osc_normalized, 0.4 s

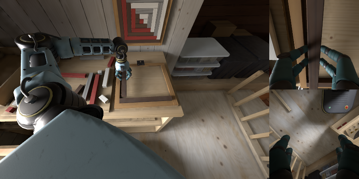R 310 -350 210, 0 0 -100, 0 100 0, 112, tips 19 -66 131, 19 66 131, -19 66 131, -19 -66 131. L 416 377 71, 0 0 -100, 66 -75 0, 24, tips 18 20 130, 19 -20 131, -19 -20 131, -19 20 131. Base. Head 38 55. Camera 109 44 556, 45 35 -82, 61 -79 0

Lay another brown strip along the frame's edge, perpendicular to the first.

[0.000, 0.000, 0.000, 0.000, 0.000, 0.000, -1.00, 0.000, 0.000, 0.000, 0.000, 0.000, 0.000, 0.000, 0.000, 0.000, 0.000, 0.000, 0.000, -0.017, -0.018, -0.067, 0.000, 0.000, 0.000, 0.83, 0.000, 0.000, 0.000, 0.000, 0.000, 0.000, 0.000, 0.000, 0.000, 0.000, 0.000, 0.000, 0.000, 0.000, 0.000, 0.000, 0.000]
